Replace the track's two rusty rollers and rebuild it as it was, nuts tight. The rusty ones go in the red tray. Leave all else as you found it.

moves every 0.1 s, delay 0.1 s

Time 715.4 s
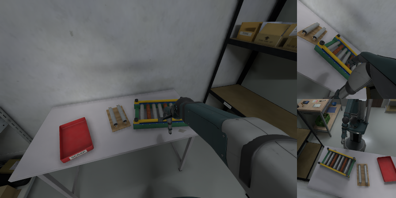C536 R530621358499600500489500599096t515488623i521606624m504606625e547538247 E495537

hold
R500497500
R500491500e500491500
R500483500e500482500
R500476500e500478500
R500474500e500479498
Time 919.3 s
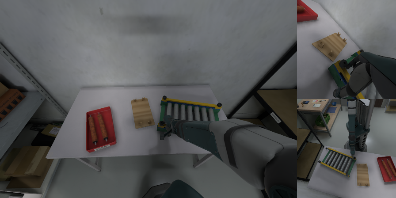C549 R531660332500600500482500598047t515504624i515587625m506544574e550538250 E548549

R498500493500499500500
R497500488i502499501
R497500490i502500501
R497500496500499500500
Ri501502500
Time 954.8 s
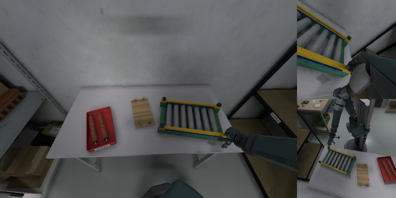C549 R612660315500600500553501585047t515504624i516588625m506544574e572537244 E548549

R505500504501500499500
hold
Ri497502500
R503499499500501500500i497500500
Ri498498500
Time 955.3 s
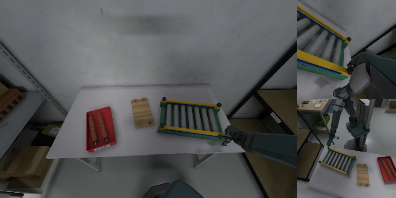C549 R612660317500600500552500585051t515504624i515596624m506544574e572538245 E548549

R504499499i498497500
R508500502i498496500
R511500504500502500500i498496501
R509500502i498496500
Ri498496500
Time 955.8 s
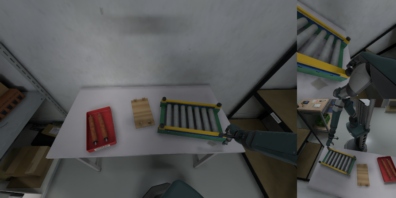C549 R614660319500600500553500585049t515504624i515592625m506544574e573538246 E548549

Ri498496500
hold
R504500498i499495501
R509499497500502500500
R512500496500503500500i499494500
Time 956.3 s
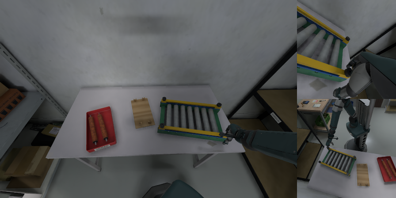C549 R615660320500600500553500585048t515504624i515591625m506544574e574538247 E548549

R510500496i498494500
hold
hold
R506500500i497494500
R508500504t500507500i498498500
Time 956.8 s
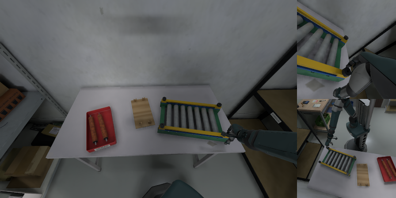C549 R617660319500600500555500584048t515504624i516590626m506544574e575539247 E548549

R509500505499498498500t500513500i499501500
R507501506498494496500t500512500i501503500
R506501508497490494500t500502500i501495500m500500499
R505501508496488492500t500501500i501497500m501500500
R503501506496486491500t500502500i501489500m501500500
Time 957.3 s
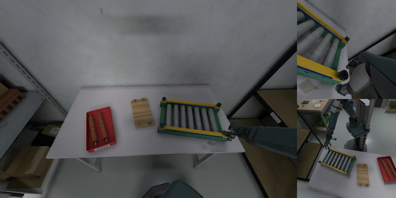C549 R621660323507600497546500589035t515515624i515587626m506544574e576540250 E548549

R500500503497486490500t500502500i500490500m500500501
R498500501497486490500t500501500i500499500m499500500
R498500500497486490500t500510499i500493499m499500498
R498501500497487490500t500501500i500497500m500500499
R498500500498487489500t500504499i500491499
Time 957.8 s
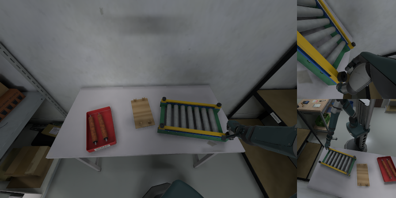C549 R622660324526596495522499598024t515521624i515576625m506544573e576541251 E548549

R497500500499487489500t500496500i500501500m500500501
R497501499499487488500i500502500
R497501499499488488500
R498501499500489488500
R498501499500491490500
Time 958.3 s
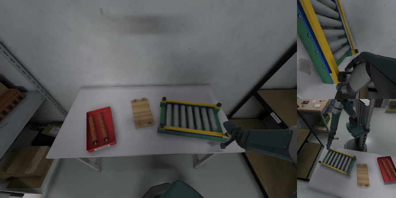C549 R621660324547588502498499600027t515518624i515576625m506544574e575540251 E548549

R498501499499493492500
R499500500500496496500
hold
R500500500500500500500
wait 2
Rt500506500i500494500m500500499
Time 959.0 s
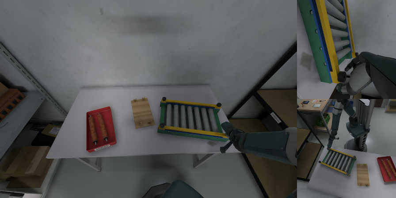C549 R621661324555584506490500599027t515518624i515576625m506544574e575540251 E548549

R500501500t500504500i500496500m500500501
Rt500504500i500495500
Rt500503500i500495500m500500501
hold
Rt500503500i500495500
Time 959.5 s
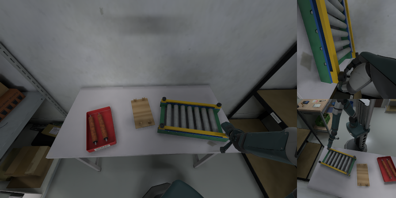C549 R621661324554584506490500599018t515523624i516569625m506543575e575541252 E548549

Rt500503500i500495500
Rt500503500i500495500
Rt500500501i499500500
Rt500507499i501491498m500500498
Rt501516495i502483494m500500497
Rt502522492i504477491m500500497
R501499500500502503500t502521493m500500497
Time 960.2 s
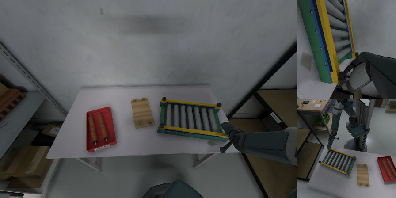C549 R621661324554584506490500599012t515527624i515564625m506544572e575541252 E548549

R501499500500505506500t502523493i504477491m500500497
R501499500500509510500m500500497
R502498500500511512500m500500497
R503498500500512512500
R503498500501513512500m500500497
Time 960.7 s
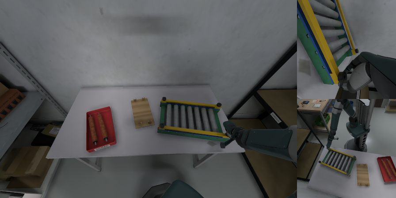C549 R621661324542591499503499600012t514527624i516564625m506544568e575540251 E548549

R503499500501513512500
R503499499502514511500t505523493i503478492m500500497
R503498499502514511500
R503499499503514511500
R503499499503514510500t508523493m500501499
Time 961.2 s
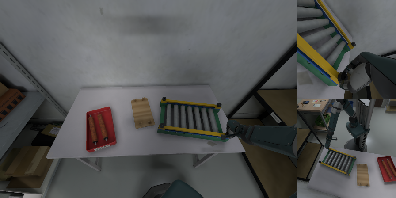C549 R621661325521598494528500596012t512527624i517563625m506544564e576541251 E548549

R503499498504515510500
R503499498504515509500
R503499497504515509500t510524492
R503499497505515509500
R503500497505515509500
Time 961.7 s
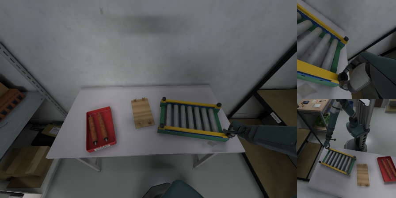C549 R622661324503600499552499585012t511527624i517563625m506545563e577541251 E548549

R502500497506515508500
R502500497506515508500t511523493
R502500497507515508500
R502500497507514507500t513523492
R502500497506512506500
